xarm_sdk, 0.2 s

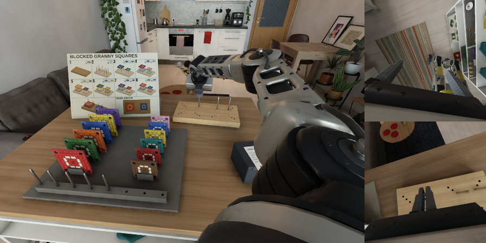R 478 -731 93, 26 -51 -82, -89 -45 0, 5. L 290 330 241, 0 0 -100, 0 -100 0, 110. Base. Head -53 34. Camera 93 -71 449, 49 -66 -56, -80 -60 0
right.set_servo_cartesian([478.1, -731.0, 92.8, 179.8, -35.1, -63.0])
right.set_gripper_position(38)
left.set_servo_cartesian([290.1, 329.8, 240.7, -180.0, -0.1, 0.0])
left.set_gripper_position(850)
base.move(0.0, 0.0, 0.0)
head.move(-53.4, 34.1)

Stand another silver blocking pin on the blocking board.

right.set_servo_cartesian([478.1, -731.0, 87.8, 179.8, -35.0, -63.0])
right.set_gripper_position(0)
left.set_servo_cartesian([290.3, 329.6, 240.8, -180.0, -0.1, 0.0])
head.move(-53.3, 34.1)
